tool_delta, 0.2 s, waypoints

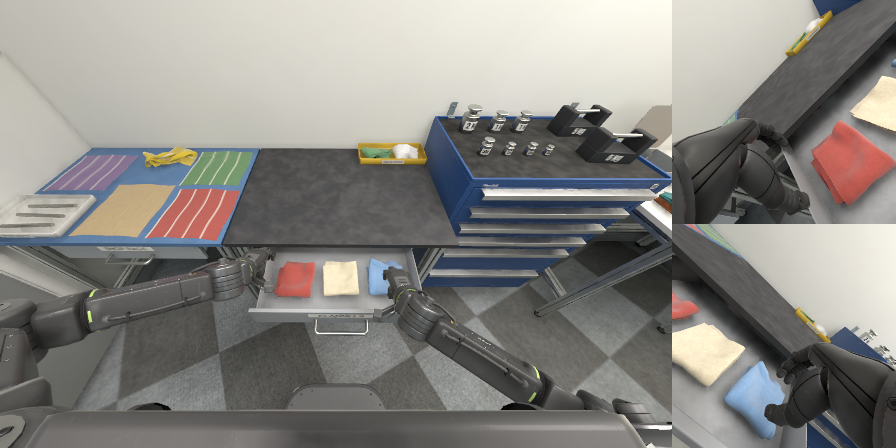R 153 614 279, 0 97 23, -2 -23 97, 34, tips 13 16 105, 20 63 105, 6 63 105, -8 33 55, -18 33 50. L -205 594 322, 1 99 11, -9 11 -99, 60, tips 13 -3 104, 20 -76 105, 6 -76 105, -9 -34 55, -18 -33 50. Base. Head 0 50. Camera 1447, 0 77 64, 100 0 0

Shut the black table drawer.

R518476492493500499501t500500500i500501501m500499500r500500500l500500500 L467506489502500503501t500501500i499500500m500500499r500500500l501500499 B500500500
